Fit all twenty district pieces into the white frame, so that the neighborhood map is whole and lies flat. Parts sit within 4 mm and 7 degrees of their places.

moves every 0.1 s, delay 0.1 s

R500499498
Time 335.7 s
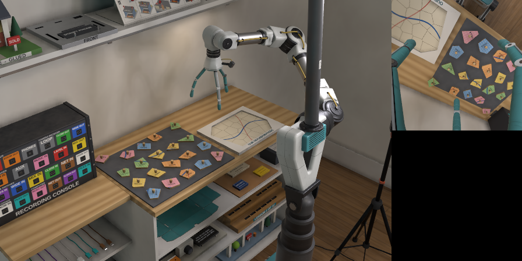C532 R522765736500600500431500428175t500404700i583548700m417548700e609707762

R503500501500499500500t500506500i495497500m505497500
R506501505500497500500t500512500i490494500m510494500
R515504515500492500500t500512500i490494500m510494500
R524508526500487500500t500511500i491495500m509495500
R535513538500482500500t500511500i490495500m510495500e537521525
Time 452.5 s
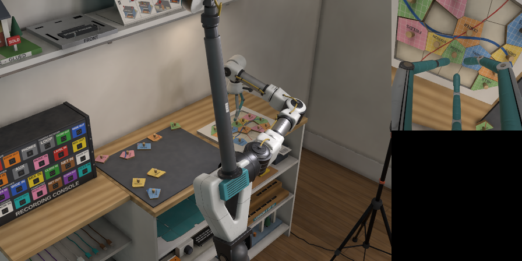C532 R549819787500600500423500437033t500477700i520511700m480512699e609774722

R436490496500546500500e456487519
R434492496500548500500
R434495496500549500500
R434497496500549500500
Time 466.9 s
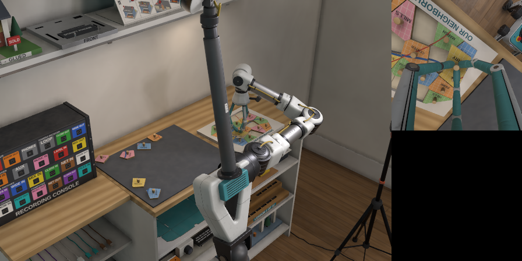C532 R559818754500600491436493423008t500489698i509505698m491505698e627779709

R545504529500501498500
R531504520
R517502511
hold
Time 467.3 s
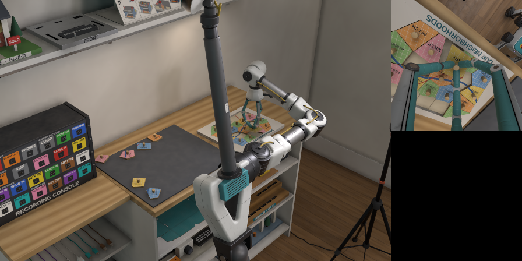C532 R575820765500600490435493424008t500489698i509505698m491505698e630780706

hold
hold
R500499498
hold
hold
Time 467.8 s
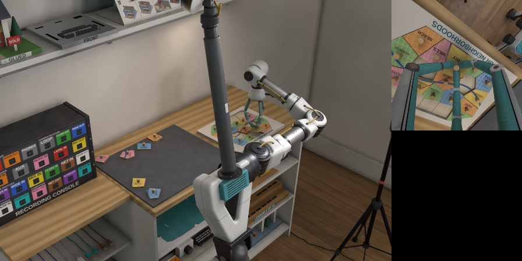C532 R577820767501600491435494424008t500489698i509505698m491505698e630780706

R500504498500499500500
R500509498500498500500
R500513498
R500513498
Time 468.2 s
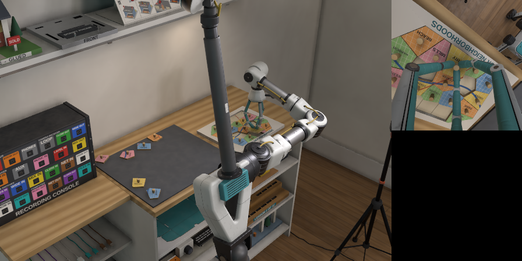C532 R577822767501600491436494423008t500489698i509505698m491505698e631780705

hold
R500504498
R500501500
R499499502
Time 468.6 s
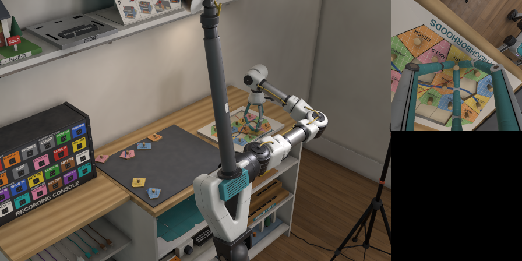C532 R577825767501600491437494423008t500489698i509505698m491505698e632781705

R499499502
R499500501
R500502499
R500503498
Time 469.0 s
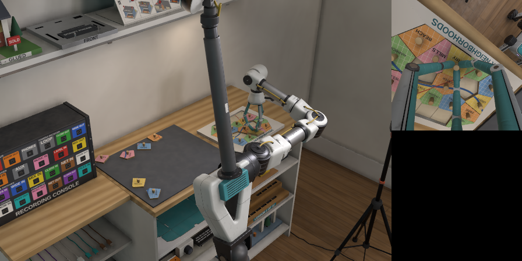C532 R577826768501600491437494423008t500489698i509505698m491505698e631781705

R500503497503500501500
R500502496505500501500
R501501494507500501500
R501501494508500501500
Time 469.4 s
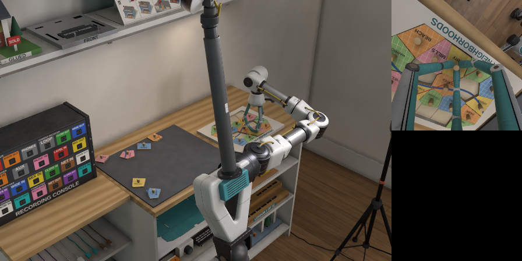C532 R577827767501600494437496423008t500489698i509505698m491505698e632781704

hold
hold
hold
hold
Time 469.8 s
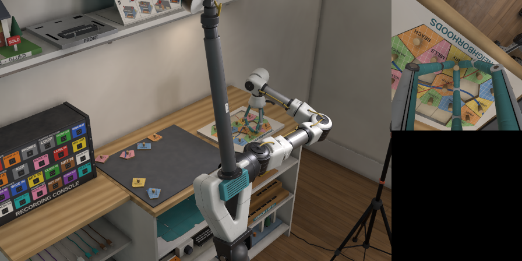C532 R577828767500600500437500423008t500489698i509505698m491505698e635782700

hold
R500499498t500502499i496497498m504498498
R500500498t500500499i500500501m501500500
Rt500499500i501500500m499500500
R500499499t500499500i501501500m499501500
R500497499t500498501i502501500m498501500
R500493498t500497500i502502500m498501500
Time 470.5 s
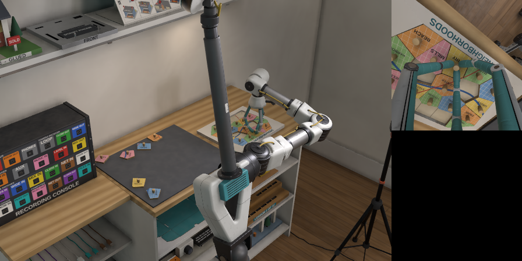C532 R577828767500600500437500423011t500487698i510506699m490506699e635782700

R499486497t500491500i509505500m492505500
R496480494t500492500
R487476486t500495501m494504501
R477475476t500498501i503502501
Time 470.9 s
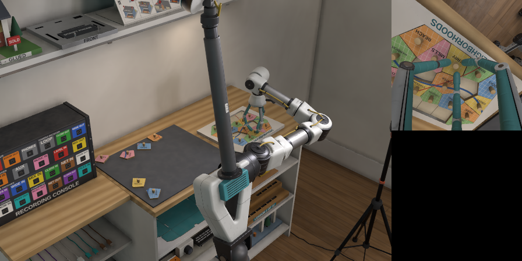C532 R577825766500600500437500423028t500479699i517510699m483510699e635782701

R463478463m498501501
R452483451m499500500
R444488442
R439491437
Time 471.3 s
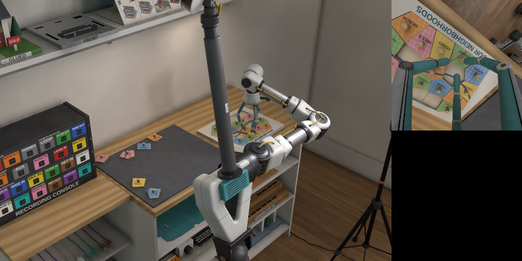C532 R567818757500600500437500423034t500477699i520512700m480512700e633780703

R437493435
R437495435
R437497435499500501500
R437498434
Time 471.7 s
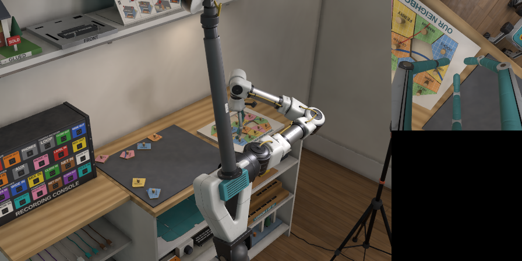C532 R547816737501600501437501423034t500477699i520512700m480512699e627778709

R437498434
R436498434
R436499434e442475533
R437499434
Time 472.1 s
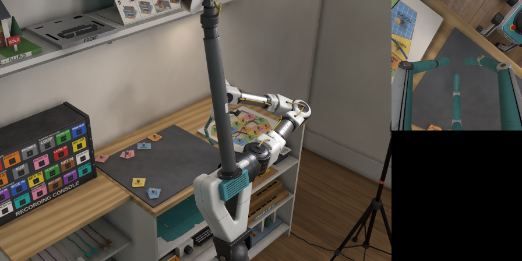C532 R527816717500600501437501423034t500477699i520512700m480512699e612774720

R437499434
R438499434e421469521
R437500435e416471516
R437500435e412472509
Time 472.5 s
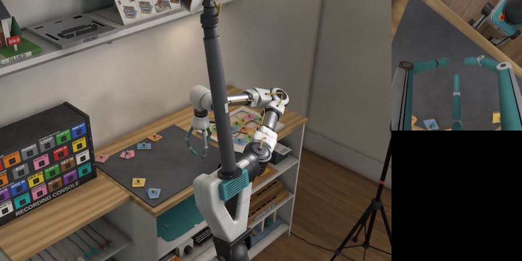C532 R507816696500600501437501423034t500477699i520512700m480512699e588765730

R437501434e408474501
R437502434
R437502434
R438502435
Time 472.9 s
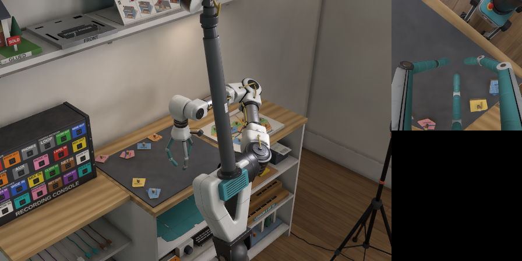C532 R486817676501600501437501423034t500477699i520512700m480512699e557755731

R442503439e418490476
R448504445e430492474
R460504458
R473504470
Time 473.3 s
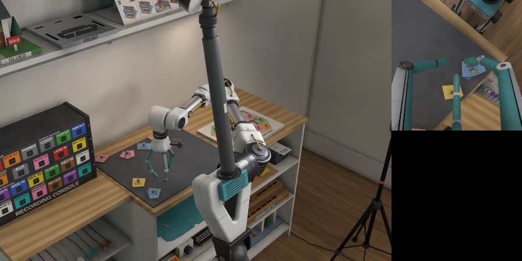C532 R467818657501600500437501423034t500477699i520512700m480512699e528750723

R485503483
hold
hold
hold
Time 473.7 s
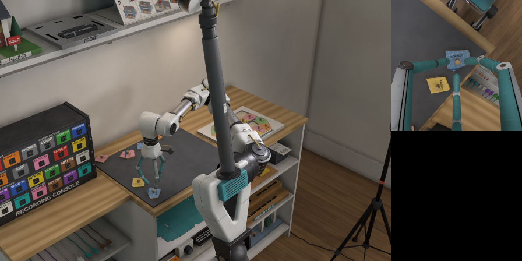C532 R460819649500600500437500423034t500477699i520512700m480512699e519749719

hold
R500511499t500503500i497498500m502499500
R501522499t500508500i492495500m507496500
R501526499t500512500i489494500m510494500
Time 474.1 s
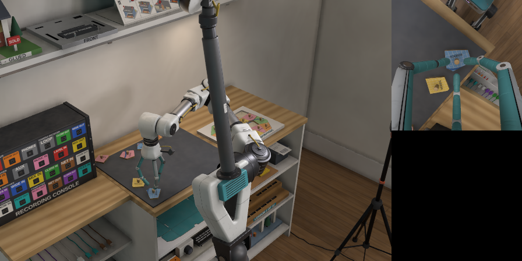C532 R460821649500600500437500423030t500479699i519511700m481511699e519750719

R501523499t500506500i495497500m506497500
R500514498t500505499i494496498m506497498
R500507498t500502500i498498500m502499500
Ri497499499m502499499
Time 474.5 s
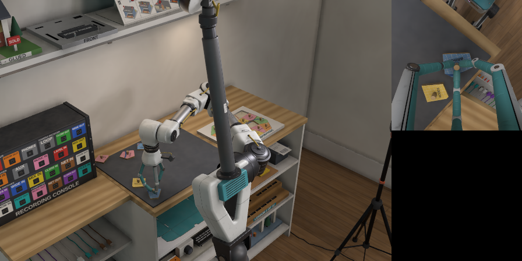C532 R460828649500600500437500423011t500488699i510505699m490506699e518754720

Rt500505498i493496497m506496498
Rt500508497i489494496m510494496
Ri491495496
hold
Rt500505498i493496497m507496497
Rt500504498i494497498m506497498
R501494500
R504489503t500504499
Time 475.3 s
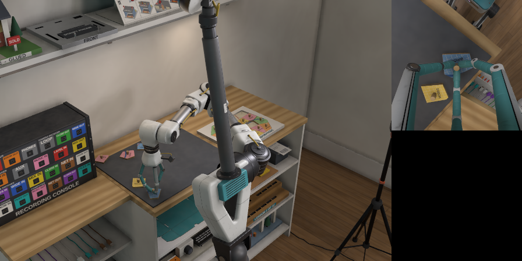C532 R460828649500600500437500423008t500489699i509505699m490506699e518755720

R510481512500502500500
R519475522500504500500e535490513
R530475536500506500500e553491519
R540479547499508500500
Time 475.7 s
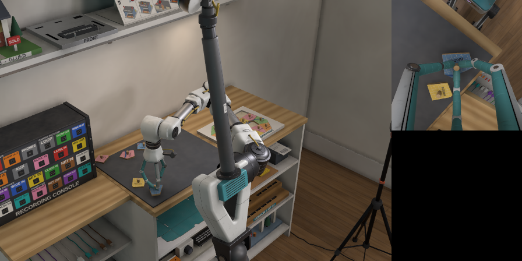C532 R463824653500600500435500424009t500489699i509505699m490506699e522753722

R547485555499509499500
R551489560499510499500
R553493562499511499500
R554495562499511499500e590520509
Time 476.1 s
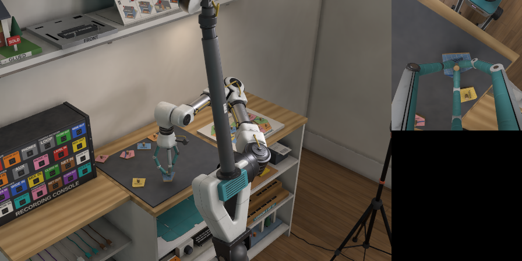C532 R476818669499600498429498430009t500489699i509505699m490506699e546753729

R554497563499511499500e589522502
R553498563500511499500e587521496
R553499563500511499500
R553499563500511498500
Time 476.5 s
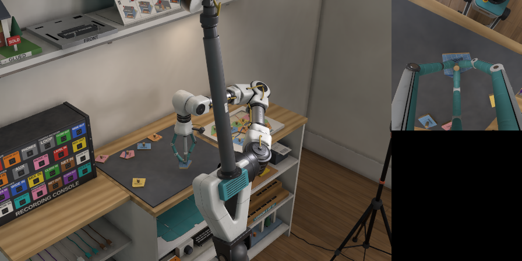C532 R493817690499600497421497439009t500489699i509505699m490506699e574760732

R553498563500511498500
R553498562500511499500t500506498i493496497m507495497
R554499563500511499500t500507498i492495497m508494497
R554499563500511499500i491495497m509494497
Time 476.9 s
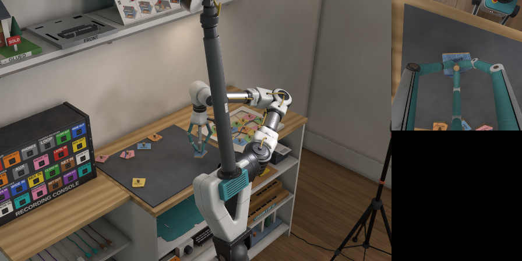C532 R510817711500600496414498449009t500489699i509505699m490506699e597767727

R554499563500511498500t500505498i493496497m507496497
R553499563500511498500t500506498i492495497m508495497
R553500563500511498500t500507498m509495497
R554500563500511499500t500506498m508495497
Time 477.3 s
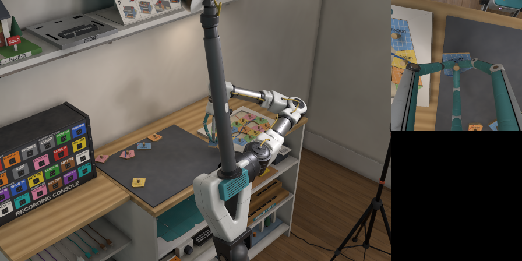C532 R527817731500600494408498460008t500489699i509505699m490505699e612773720

R554500563500511499500t500507498i491495497m509495497
R554500563500511499500
R554500563500511498500
R553501563500511498500
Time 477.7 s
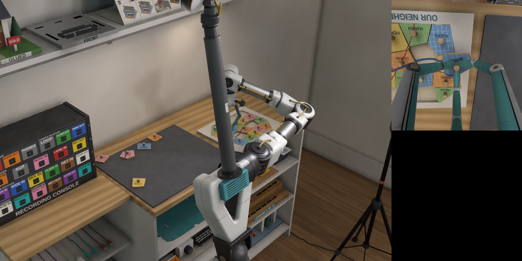C532 R544817752500600493404498472008t500489699i509505699m490505699e619776715

R553502563500511498500
R553502562500511498500
R549503558500510498500
R543503551500509499500
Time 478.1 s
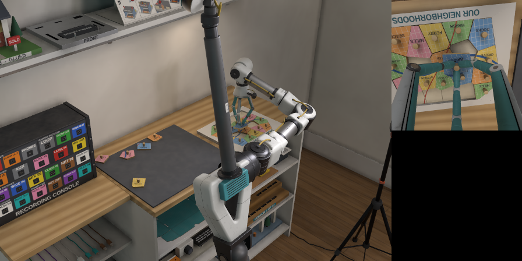C532 R561818773500600491401499484008t500489699i509505699m490506699e620777715

R533503539501507499500
R523503526501505499500
R513501514
Rt500504499i495497498m506496498
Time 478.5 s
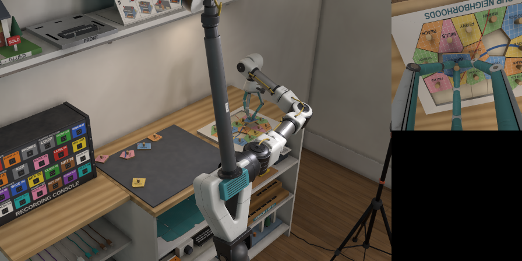C532 R573820787500600491400500493008t500489699i509505699m490506699e616777717

hold
hold
hold
hold
hold
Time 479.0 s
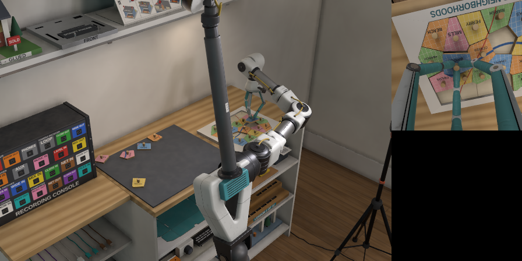C532 R575820789501600491400500493009t500489699i509505699m490505699e616777718

hold
R499498498
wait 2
R500504498500499501500
R501510497
R501514497500499501500
R500513498
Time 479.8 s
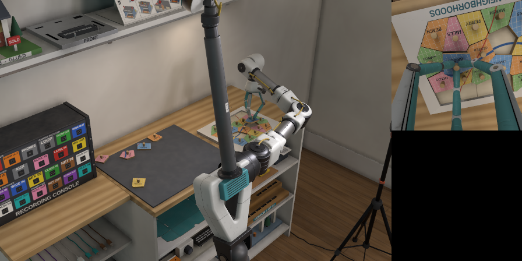C532 R574822789501600491400500493009t500489699i509505699m490505699e616777717

R500508498
hold
R500501500
R499499501
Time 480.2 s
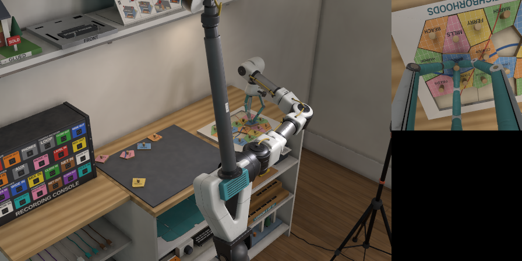C532 R574825789500600491400499492009t500489699i509505699m490505699e618778717

R499499501
R499499500
R500501499
R500503499
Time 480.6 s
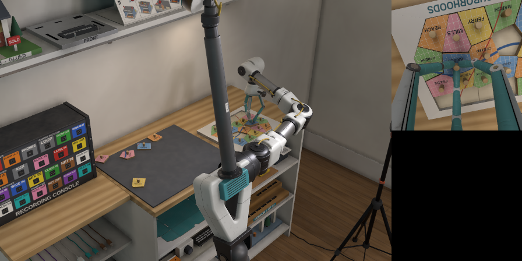C532 R574826789500600491400499492009t500489699i509505699m490505699e617778717

R500504498503500501500
R500502496505500501500
R501501495507500501500
R501500494507500500500
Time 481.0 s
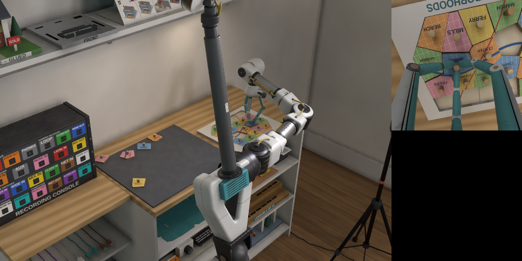C532 R574827790500600493400499492009t500489699i509505699m490505699e619778716

hold
hold
R499499498
R499499498501500500500
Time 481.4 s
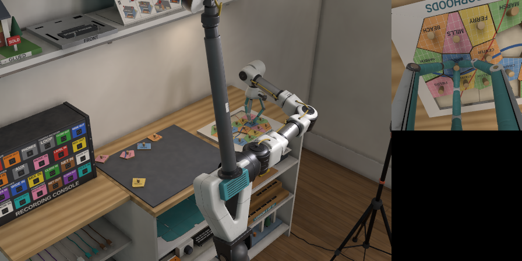C532 R575828789500600499400500492009t500489699i509505699m490505699e622778713

hold
hold
hold
Rt500503499i496497499m505498498
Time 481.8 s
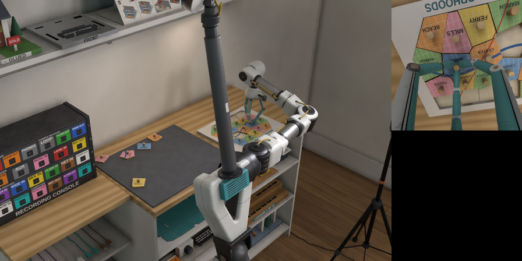C532 R574828789500600500400500492010t500488699i510505700m490506699e623778713

R500499499t500501500i499499500m502499500
Rt500499500i501500500m499500500
Rt500499500i501501500m499501500
R500497498t500498500i501501500m498501500
R500494498t500497500i502501500m498501500
R498486497t500494500i505503500m495503500
R495480494t500491500i509505500m492505500
R487476487
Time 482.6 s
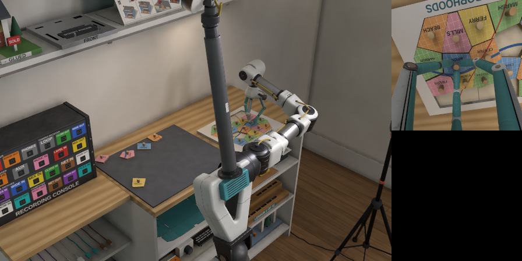C532 R574826789500600500400500492021t500482699i514508700m485508699e622778713

R477475477i504503500
R462478464
R450483453
R441488445
